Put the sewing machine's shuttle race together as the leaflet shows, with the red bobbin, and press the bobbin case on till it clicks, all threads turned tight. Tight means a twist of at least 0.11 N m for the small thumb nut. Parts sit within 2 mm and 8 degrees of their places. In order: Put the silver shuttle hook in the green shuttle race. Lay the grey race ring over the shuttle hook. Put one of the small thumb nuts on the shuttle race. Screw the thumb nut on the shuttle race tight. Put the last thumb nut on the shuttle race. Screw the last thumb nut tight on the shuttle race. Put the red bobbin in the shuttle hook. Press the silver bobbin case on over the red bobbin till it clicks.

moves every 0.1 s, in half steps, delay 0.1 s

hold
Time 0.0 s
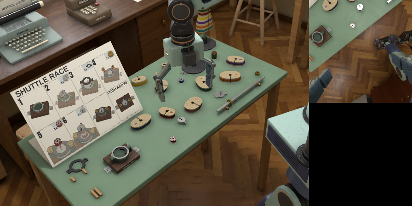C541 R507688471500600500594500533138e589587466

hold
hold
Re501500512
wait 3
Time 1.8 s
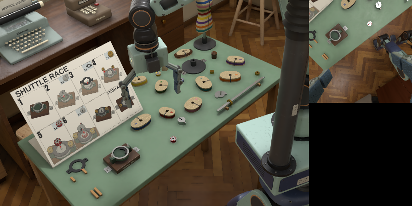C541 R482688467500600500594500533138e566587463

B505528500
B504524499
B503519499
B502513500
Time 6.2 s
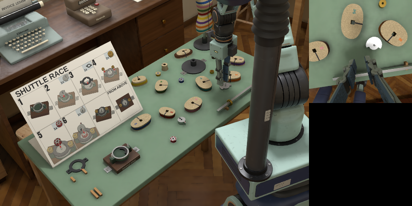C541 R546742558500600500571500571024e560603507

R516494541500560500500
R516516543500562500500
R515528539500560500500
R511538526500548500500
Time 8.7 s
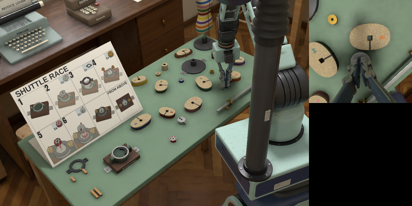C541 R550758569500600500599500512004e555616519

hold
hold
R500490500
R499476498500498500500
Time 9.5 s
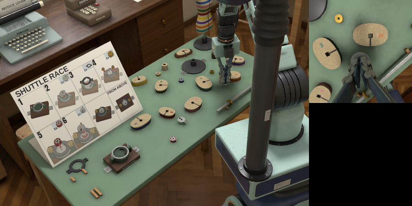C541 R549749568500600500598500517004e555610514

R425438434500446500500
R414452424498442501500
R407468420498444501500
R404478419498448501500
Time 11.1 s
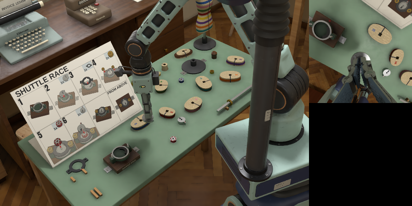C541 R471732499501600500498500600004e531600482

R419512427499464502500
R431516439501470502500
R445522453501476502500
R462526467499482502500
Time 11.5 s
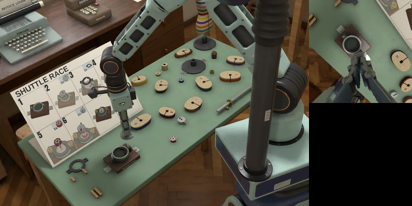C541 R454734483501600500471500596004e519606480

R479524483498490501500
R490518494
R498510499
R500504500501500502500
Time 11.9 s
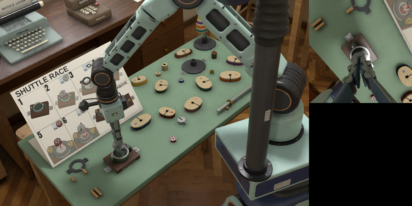C541 R448739478501600500462500593004e513611480

R502500499
hold
hold
hold
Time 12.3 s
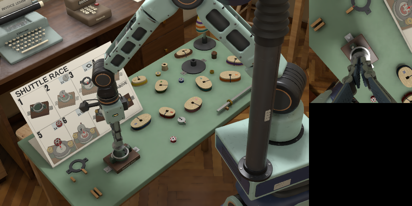C541 R448740478500600500462500593004e513611480

R500506500
R498514499
R498518499
R498520499500502500500
R499520498
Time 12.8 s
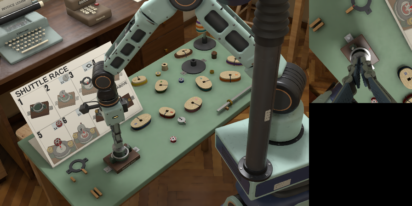C541 R448742478500600500462500593004e512612480

R500518500
R500514500
R500508500
hold
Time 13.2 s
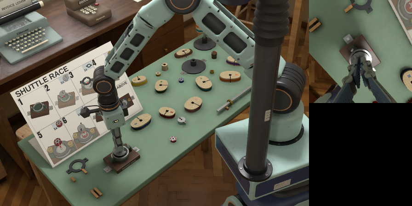C541 R448746477500600500463500593004e510614480

hold
R500504500
R501508502
R501508502
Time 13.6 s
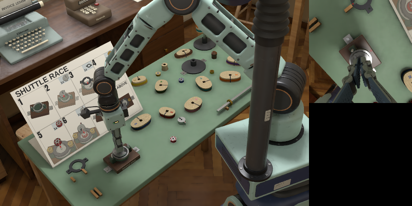C541 R448747477500600500463500593004e510614480

R500506500
hold
hold
hold
hold
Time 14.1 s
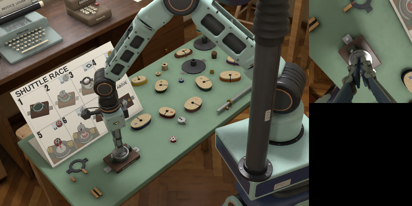C541 R448748478500600500463500593004e509615480

R501502498
hold
R502502499
R501502502
hold
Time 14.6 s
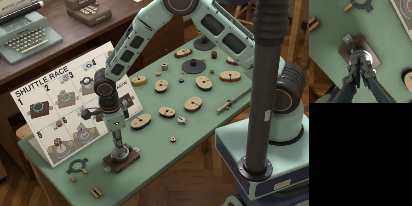C541 R448748477500600500463500593004e509615480

R499500502
hold
R498500501
R498500499
hold
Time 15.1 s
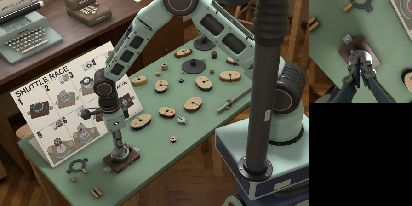C541 R448748478500600500463500593004e509615480

R499500498
R501500498
hold
R502500499
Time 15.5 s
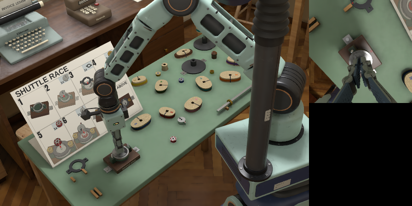C541 R448748477500600500463500593004e509615480

hold
R501500502
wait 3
R500502500
R500506500
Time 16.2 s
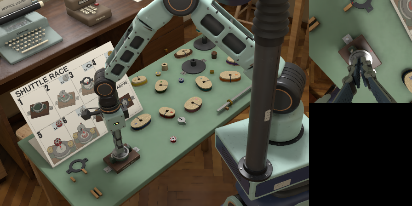C541 R448748477500600500463500593004e509615480

R500506500
R500504500
R500502500
hold
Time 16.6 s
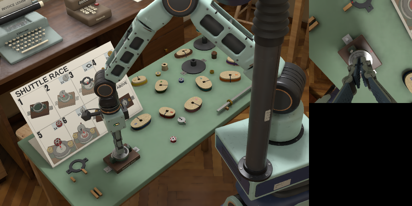C541 R448749477500600500463500593004e508616480

hold
R500500500500500500510
hold
hold
hold
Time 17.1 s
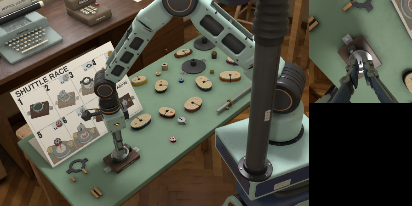C541 R448749478500600500463500593017e508616480

hold
hold
R500490500
R500476500
R496462499500502500500
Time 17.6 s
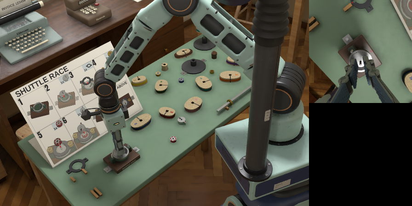C541 R448748477500600500463500593016e509615480

R489454499500508500540
R474462497500522500540
R455474494500536500540
R431490492499556498540
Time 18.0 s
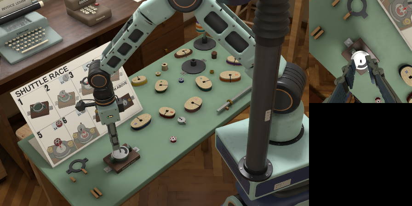C541 R444739477500600500474500597035e511612479

R412498490500572500540
R403506486500580500540
R401510487500582500532
R411516488501574502500
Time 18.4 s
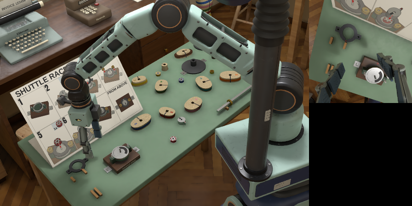C541 R425739474501600499527500596091e501621473

R424518490501560502500
R446524494501544502500
R466534497501528502500
R483532499501514502500
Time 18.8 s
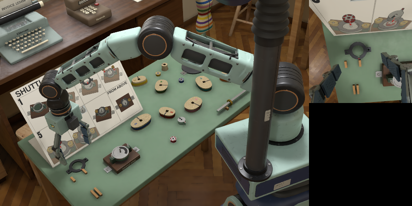C541 R411744472501600499564500577102e490637467

R494522500
hold
R500502500
R500500500501500502500
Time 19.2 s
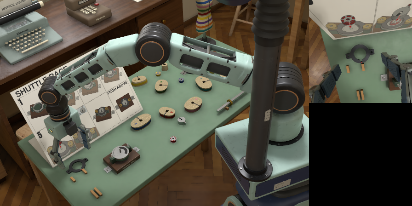C541 R409748472501600499567500575102e488641466

R500500500
hold
R500502500
R499510502500504500500
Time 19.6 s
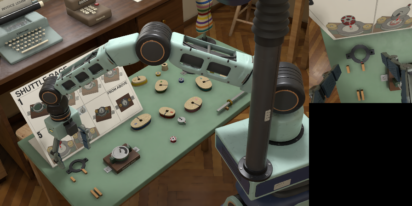C541 R409748472500600500567500574102e488641466

R497522505500508500500
R495532505500510500500
R495536505500512500500
R497538505
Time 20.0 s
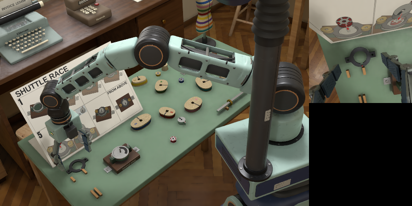C541 R409752473500600500570500571102e487644467

R499534502
R500526500
R500514500
R500506500
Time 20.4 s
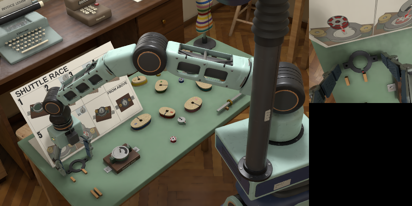C541 R408759474500600499573500569102e486649467

hold
R500500500500500500478
hold
hold
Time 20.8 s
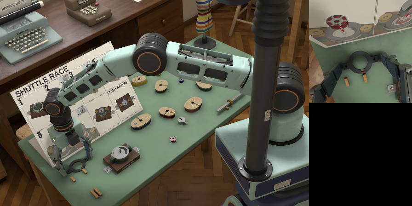C541 R408760474500600500573500569099e486649467

hold
hold
hold
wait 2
R500490500
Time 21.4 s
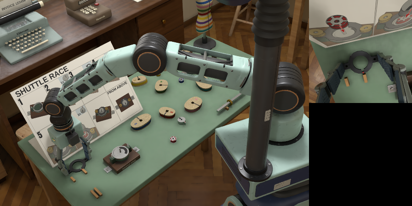C541 R408760474500600500573500569085e486649467

R500478500
R502466499500494500500
R506462500500486500500
R509460502500472500500
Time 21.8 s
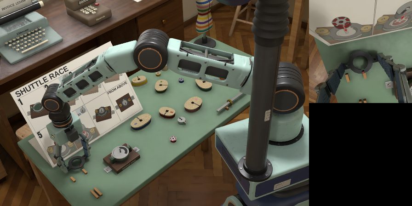C541 R409755473500600500570500571085e487646467

R515462502499456498500
R521466502499442498500
R524468504500432500500
R526472503500426500500
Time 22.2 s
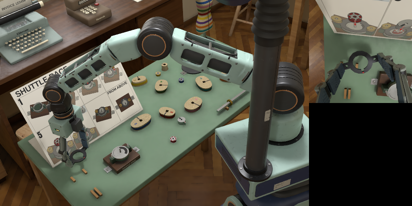C541 R412747474500600500541500591085e490639469

R530474502499422498500
R532478503499422498500
R532480503500422500500
R532482503500422500500
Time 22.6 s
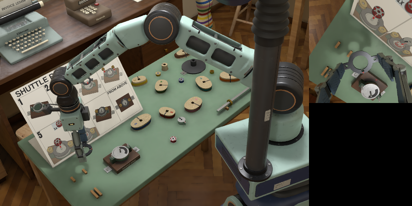C541 R418742474500600500491500600085e495631474

R532484503499422498500
R534486503499424498500
R536488502500422500500
R536488502500422500500
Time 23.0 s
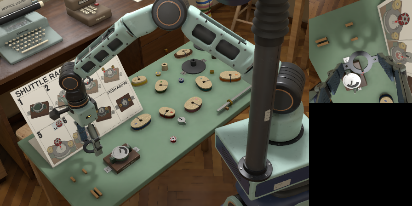C541 R426738475500600500432500573085e501625479

R537490504499422498500
R538492504499424498500
R538494504498422499500
R538494504498422501500
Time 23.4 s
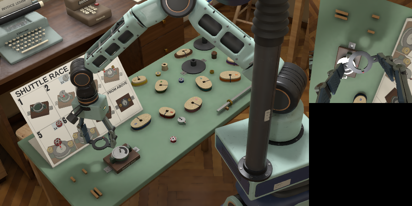C541 R434736476500600500403500523085e507620485

R538496504500422500500
R537498504500426500500
R534500503499432498500
R530504502499442498500
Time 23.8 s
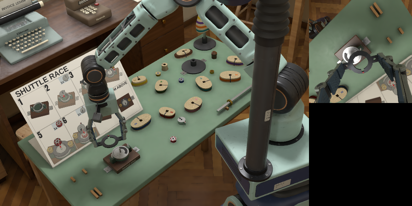C541 R442736477500600500406499467085e513617491

R525510501500450500500
R519518503500462500500
R513524503500474500500
R506526500500484500500
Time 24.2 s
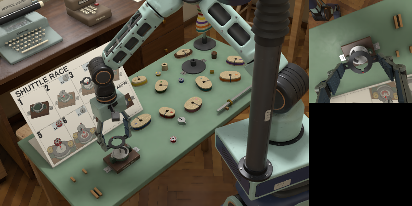C541 R446738478500600500421500439085e516617496

R502524501
R500522500
R500518500
R500508500
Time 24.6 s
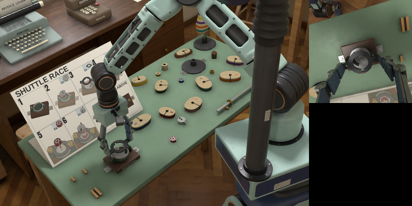C541 R447744478500600500425500433085e515620497

hold
hold
R499502498
R499506498500498500500
R502508499
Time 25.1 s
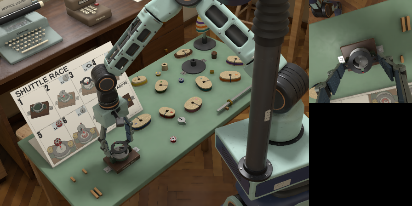C541 R447744478500600500425500434085e514620497

R502510499
R500512500
R500512500
R500514500
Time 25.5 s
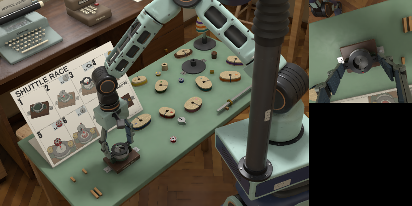C541 R447746478500600500426500433085e513621497

R500514500
R500510500
R500506500
hold
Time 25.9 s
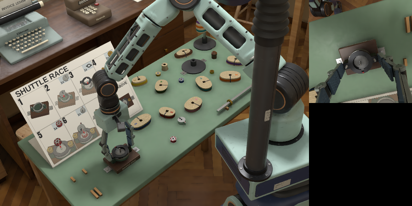C541 R447749477500600500426500433085e512623497

hold
R500500500
hold
R500500500500500500511
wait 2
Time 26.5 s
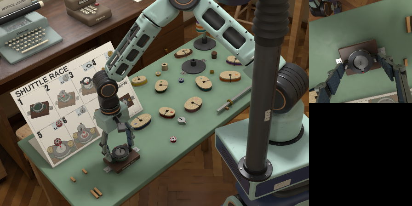C541 R448750477500600500426500433086e512623497

hold
hold
hold
R500490500
R500478500
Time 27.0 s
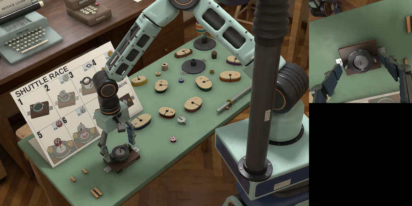C541 R448750477500600500426500433097e512623497

R504466505500502500500
R510458514500508500460
R526460532500518500460
R542468553500530500460
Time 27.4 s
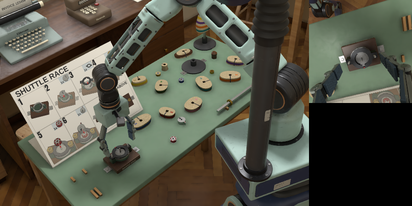C541 R448743479500600500424500435095e516619497

R560476574500542500460
R574482591499550498460
R580488598498556499473
R580492600500556500500
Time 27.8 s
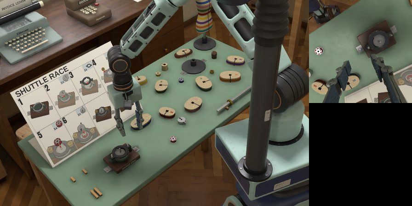C541 R460737494499600500409499460046e528611500

R580494600500556500500
R583494601499556498500
R581496602499556498500
R581498602501556498500
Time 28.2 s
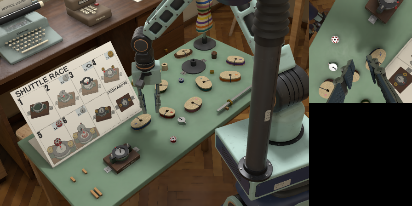C541 R475736513499600499400499496033e541606503

R582498599502556499500
R582498599500556500500
R583498601499558498500
R580500600499556498500
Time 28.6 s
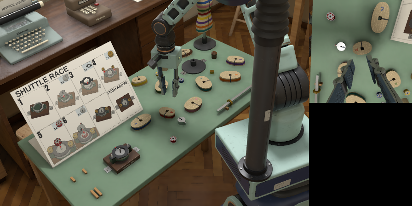C541 R495735538499600499409499542033e551605506

R580502600502556499500
R583504601502558499500
R583506601502558499500
R580510600501558498500
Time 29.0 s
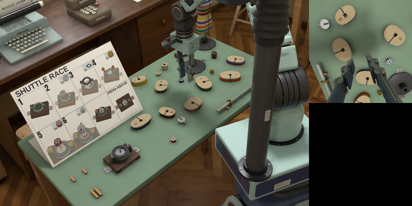C541 R512736560499600499436500577033e558608512

R580516600501558498500
R577520595500556500500
R570526584500550500500
R557530569502542499500
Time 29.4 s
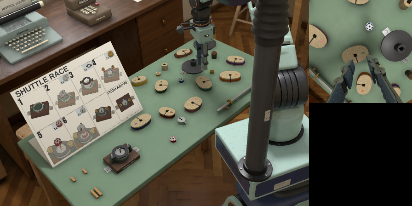C541 R527738579500600499469501595033e562616520

R541534551502532499500
R529534536502522499500
R516528518502512499500
R504520507
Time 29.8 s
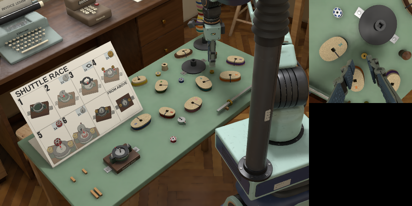C541 R539746594499600499499501600033e564625528

R501510502
hold
hold
hold
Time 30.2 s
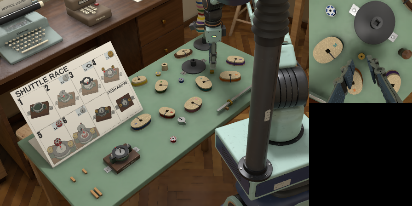C541 R540748595499600500501500600033e564626529

R498508501
R499518502
R497532505
R495538505
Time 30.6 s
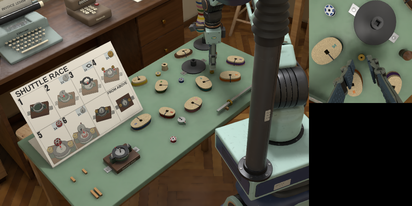C541 R539751595499600500501500600033e564627529

R497536503
R500528500
R500518500
R500512500
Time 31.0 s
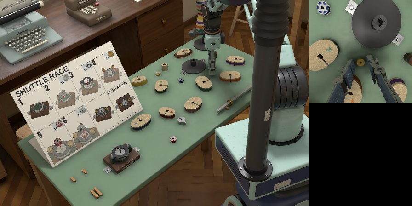C541 R539758596499600499501501600033e563632532

R500506500
hold
R500500500500500500479
hold
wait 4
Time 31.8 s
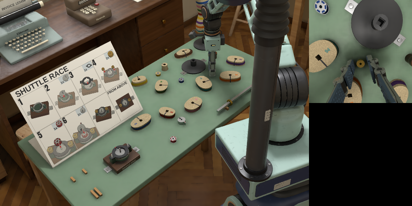C541 R539759596499600500501500600033e563633533

hold
hold
hold
hold
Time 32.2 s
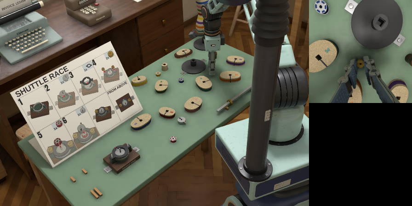C541 R539759596499600500501500600017e563633533

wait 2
R500490500
R499476498
R494458493500494500500
R487444485500484500500
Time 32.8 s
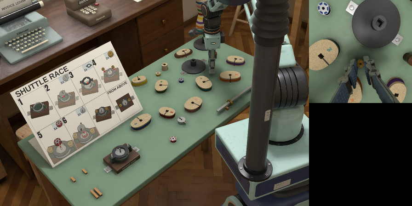C541 R539756595499600500501500600017e563631532

R472428468500466500500
R456426446500448500500
R440432428500438500500
R430444416499434498500
